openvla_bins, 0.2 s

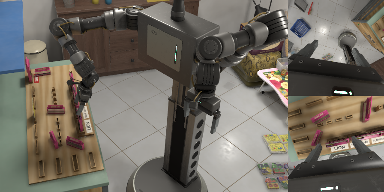R -358 58 1935, -39 77 50, -25 -61 75, 96. L 199 91 1282, -2 78 62, -70 -46 55, 110. Base. Camera 1439, 2 -78 -62

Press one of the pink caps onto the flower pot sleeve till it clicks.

115 117 133 127 137 125 131 128 128 128 128 128 128 255 128 128 128
